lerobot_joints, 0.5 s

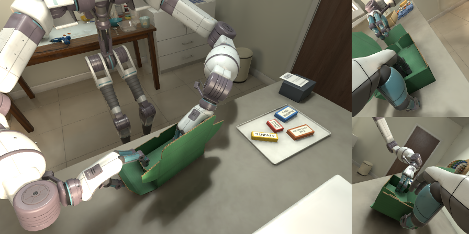R joints 75 49 -55 71 137 -75 -92, 739 -248 874, -1 56 -83, -3 83 56, 76, tips 21 8 153, 29 105 155, 6 105 154. L joints 79 34 -66 92 84 -60 -40, 705 9 801, 1 -3 -100, -10 99 -3, 73, tips 21 -11 153, 30 -106 155, 6 -103 154. Torso joints 455. Base. Camera 1101 -299 1420, -61 39 -69, 58 82 -5
{"right_j1.pos": 75.2, "right_j2.pos": 48.8, "right_j3.pos": -55.1, "right_j4.pos": 71.0, "right_j5.pos": 137.5, "right_j6.pos": -75.0, "right_j7.pos": -91.6, "right_grip.pos": 64, "right_thumb_x.pos": 21.2, "right_thumb_y.pos": 8.3, "right_thumb_z.pos": 153.1, "right_index_x.pos": 29.5, "right_index_y.pos": 104.6, "right_index_z.pos": 154.5, "right_middle_x.pos": 5.7, "right_middle_y.pos": 105.5, "right_middle_z.pos": 154.3, "left_j1.pos": 79.3, "left_j2.pos": 34.4, "left_j3.pos": -66.5, "left_j4.pos": 91.8, "left_j5.pos": 84.0, "left_j6.pos": -60.0, "left_j7.pos": -39.9, "left_grip.pos": 61, "left_thumb_x.pos": 21.0, "left_thumb_y.pos": -11.4, "left_thumb_z.pos": 152.7, "left_index_x.pos": 29.6, "left_index_y.pos": -106.4, "left_index_z.pos": 154.6, "left_middle_x.pos": 5.9, "left_middle_y.pos": -103.4, "left_middle_z.pos": 154.2, "t1.pos": 455.2, "forward.pos": 0.0, "left.pos": 0.0, "turn_left.pos": 0.0}

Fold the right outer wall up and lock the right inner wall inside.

{"right_j1.pos": 76.6, "right_j2.pos": 47.7, "right_j3.pos": -55.9, "right_j4.pos": 77.7, "right_j5.pos": 136.0, "right_j6.pos": -69.4, "right_j7.pos": -85.7, "right_grip.pos": 60, "right_thumb_x.pos": 21.2, "right_thumb_y.pos": 12.8, "right_thumb_z.pos": 153.1, "right_index_x.pos": 29.5, "right_index_y.pos": 104.8, "right_index_z.pos": 154.6, "right_middle_x.pos": 5.9, "right_middle_y.pos": 105.7, "right_middle_z.pos": 154.6, "left_j1.pos": 79.6, "left_j2.pos": 34.0, "left_j3.pos": -67.1, "left_j4.pos": 91.2, "left_j5.pos": 83.2, "left_j6.pos": -60.7, "left_j7.pos": -39.4, "left_grip.pos": 62, "left_thumb_x.pos": 21.1, "left_thumb_y.pos": -12.2, "left_thumb_z.pos": 152.7, "left_index_x.pos": 29.5, "left_index_y.pos": -102.5, "left_index_z.pos": 154.4, "left_middle_x.pos": 5.2, "left_middle_y.pos": -105.8, "left_middle_z.pos": 155.3, "t1.pos": 453.6, "forward.pos": 0.1, "left.pos": 0.2, "turn_left.pos": 0.0}
